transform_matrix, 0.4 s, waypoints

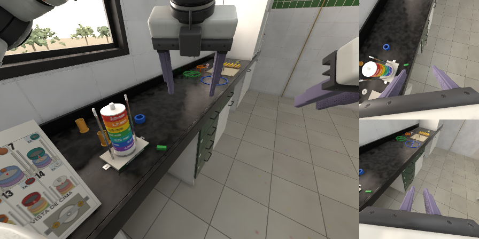R 512 -101 1227, 73 16 -67, 21 -98 0, 30. L 463 154 1230, 41 13 -90, 30 -95 0, 89. Base. Head 25 34. Camera 151 38 1365, 75 35 -57, 43 -90 0
right matrix: 0.655 0.210 0.725 0.512 0.140 -0.978 0.156 -0.101 0.742 -0.001 -0.670 1.227; gripper: 0.030
left matrix: 0.859 0.301 0.414 0.463 0.273 -0.954 0.128 0.154 0.433 0.003 -0.901 1.230; gripper: 0.089
base: 0.000 0.000 0.000
head: 0.441 0.601

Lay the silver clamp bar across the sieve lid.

right matrix: 0.654 0.210 0.727 0.512 0.139 -0.978 0.157 -0.101 0.743 -0.002 -0.669 1.227
left matrix: 0.859 0.302 0.414 0.462 0.272 -0.953 0.130 0.154 0.434 0.001 -0.901 1.230
base: -0.118 -0.011 0.180
head: 0.439 0.600
